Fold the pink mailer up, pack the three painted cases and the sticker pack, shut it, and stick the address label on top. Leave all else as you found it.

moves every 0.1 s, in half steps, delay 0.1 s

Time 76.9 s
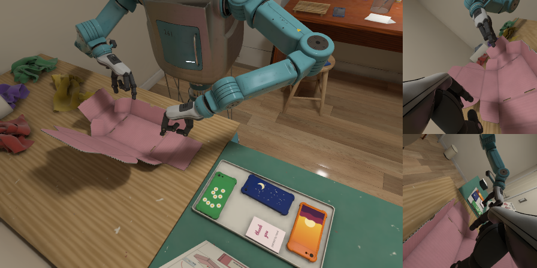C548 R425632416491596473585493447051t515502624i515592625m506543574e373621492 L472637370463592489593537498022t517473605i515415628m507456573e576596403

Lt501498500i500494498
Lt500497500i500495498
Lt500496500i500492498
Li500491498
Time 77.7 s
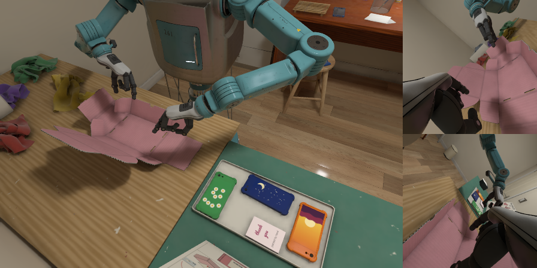C548 R425632416491596473585493447051t515502624i515592625m506543574e373621492 L472637370463592489593537498024t518467606i515399625m507456574e576596403

Lt500496496i500516503m500500498
Lt500502500i500503500m500500501
Lt500502501i500501499
Li500497498
Li500502499
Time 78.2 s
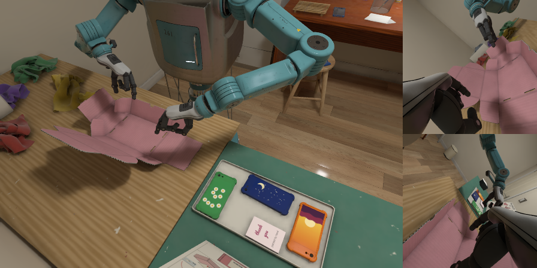C548 R425632416491596473585493447051t515502624i515592625m506543574e373621492 L472637370463592489593537498021t518467606i515406626m507456574e576596403

Li500504500
Li500505498
Lt499506500i500505496
Li500506493
Li500504492
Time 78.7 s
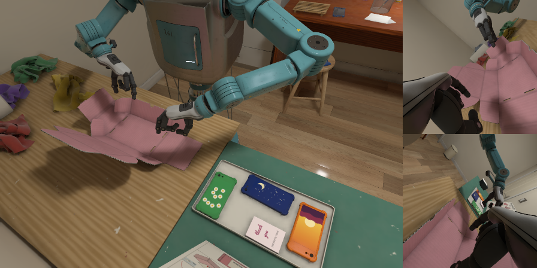C548 R425632416491596473585493447051t515502624i515592625m506543574e373621492 L472637370463592489593537498022t517471607i515413623m506456575e576596403

Lt500503500i500504493
Li500504493
Lt500503500i500504493
Lt499506500i500504493
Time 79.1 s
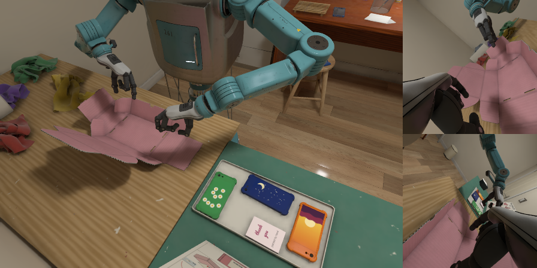C548 R425632416491596473585493447051t515502624i515592625m506543574e373621492 L472637370463592489593537498023t517476607i515419613m506456575e576596403

Li500504496
Li501504498
Li501504500
Li500505500
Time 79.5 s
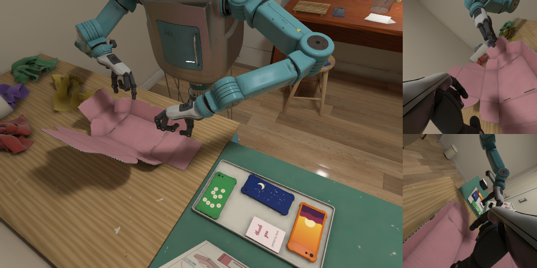C548 R425632416491596473585493447051t515502624i515592625m506543574e373621492 L472637370463592489593537498026t516481607i516424608m506456575e576596403

Li500505500
Li500505500
Li500505500
Li500505500
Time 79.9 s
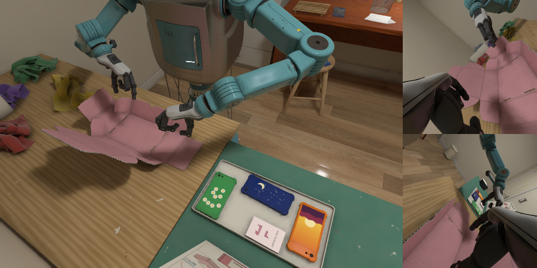C548 R425632416491596473585493447051t515502624i515592625m506543574e373621492 L472637370463592489593537498023t516481607i517430608m506456575e576596403

Li500505500
Li500505500
Li500505500
Li501505500
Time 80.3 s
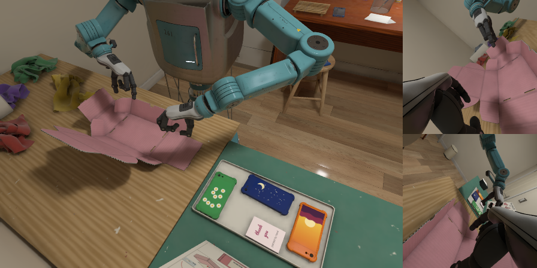C548 R425632416491596473585493447051t515502624i515592625m506543574e373621492 L472637370463592489593537498020t516481607i518436608m507456575e576596403

R500502500t500502500i500498500 L500502498i501505500
R499518488508506497500t500504497i500495496 L494512485500500502500i501505500
R499540474517516492500t500508499i500493500 L488528465501500506500i500505500
R498552466521520490500t499500500i500499499 L485538453501500508500i500505500
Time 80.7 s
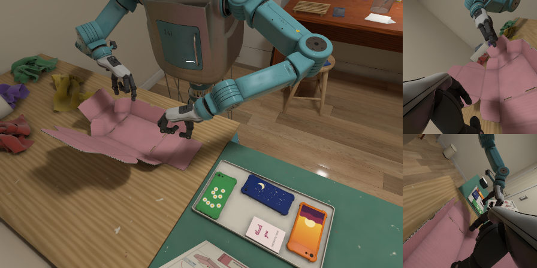C548 R425634415492597477583494444046t515505623i515588624m506543574e374621491 L471639367462592490593538498017t516481607i519442608m507456575e575597402

R498554466521520488500t500500498i500500498 L487538451501498508500i500505500
R496552466521520488500t501508501i501491499m500500499 L487536453501498510500t500499499
R496554466523520489500t500498500i500501498m499500500 L485538453501498508500t501490498i501507496m500500498
R492556461521520488500t500500499i500501500 L481540456501498508500t500499500i500501500m499500500
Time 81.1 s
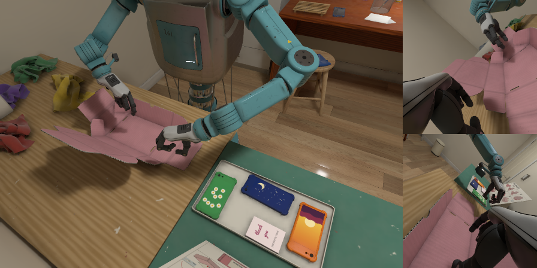C548 R425646408499600494573497432039t516510623i516583623m506543574e379624487 L467647357456589491590544499014t516481606i519447608m507456575e568605401

R487558453519520486500t500505499i500496499m500500499 L475538458501500506500t501497500i500501500
R480562446516520484500t500497499i500502499m500500501 L470536463498500504500t501497501m500500501
R473562441514518484500t499498499i500503500 L464536466498500504500t501496500
R479554458509512489500t497496499m500500501 L462538468498498504500t501495500
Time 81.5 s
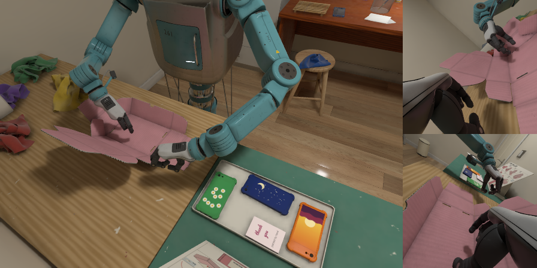C548 R422659398510599509562500422040t515509623i516584622m506543574e385625481 L461655349452587491588548499007t517475607i519449608m506456574e556613400

R492542483t500498500i500503502 L463538472498500504500t500495500
R500534498t501497501i500502502 L465542510500504504500t500495500
R500532502 L468552556502510504500t500495500e488528517
R500530504t501498501 L476538575498514504500t500495500e514526521
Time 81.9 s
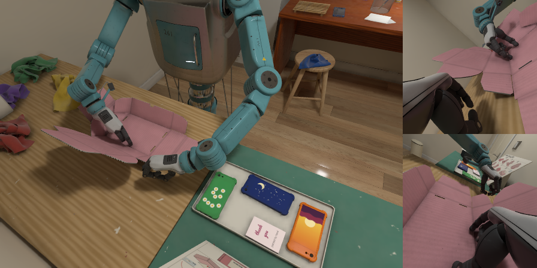C548 R420666394514598510559500419046t515505622i515589624m506543575e389625477 L453664348449586493586551497001t517469607i519449608m506456574e543618400

L484512570494516505500t500495500e528516515
L497490563488522503500t500495500
Rt500499501 L511482559484528502500t500495500
Ri499501500 L514484553484532502500t500495500
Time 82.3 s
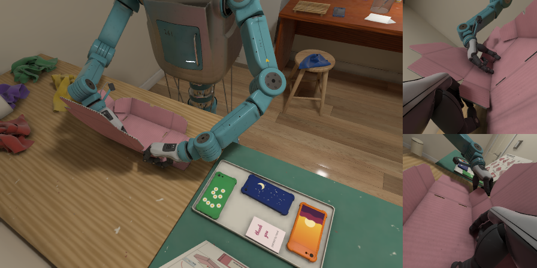C548 R420666394513599510559501420047t515504623i515588624m506543574e389625477 L451665363446584495583553482000t517463607i519448608m506456574e548622403

Rt499499501 L511490549484534502500t500495500
Rt500499500i500502500 L503490546486536504500t501496498i501504498
L495492543489538505500t501498498i501503499m500500497
L479492543492532503500
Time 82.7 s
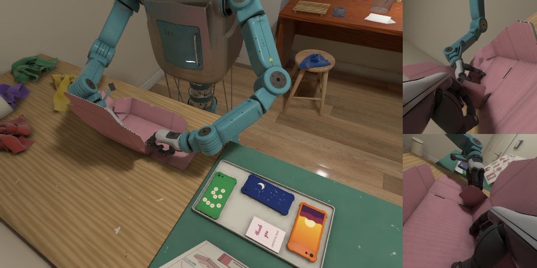C548 R421666394513599510559501420047t515504623i515588624m506543574e389625476 L453662374443582499574551456000t518460607i519449608m506456574e552622404

L462492540498522500500i500502499m500500497
L445494532504512498500m500500497e458496489
L434498519506504495500m500500497
Rt499500500i499502500 L473488515504500496500t500498499
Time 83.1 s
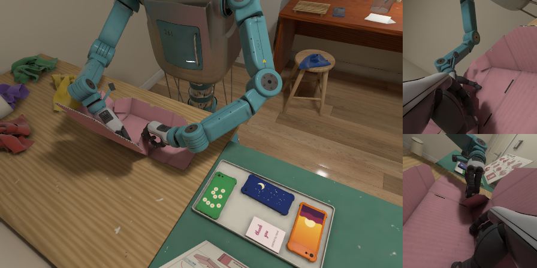C548 R421666394513599510559501420047t515504623i515589624m506543574e389625477 L445661382443582507567551446000t518461607i519449608m507456570e545622402

L530474517
L564456511497496492500
Rt499499500 L567440507492494483500i500501499
L568450498493494475500t500502500i500496500m500500501
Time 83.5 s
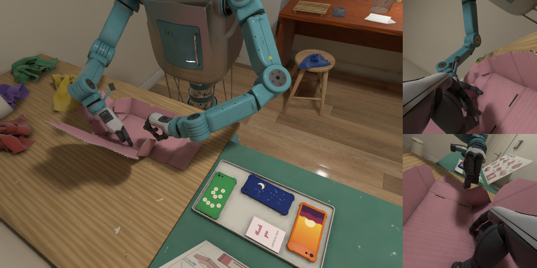C548 R421666394513599510559501420047t515504623i515589624m506543574e389625477 L451654385447585505571547447000t518461607i519449608m507456568e551619401

Rt499499500i500502500 L571474490501492472500t499509499i498486501m500500502e557442492
Rt497500501i500502501 L575496484507490471500t499519500i498480500
L576506479509488471500t499518500i498482500m500500502
L576520477509490469500t499511500i498488499m500500504
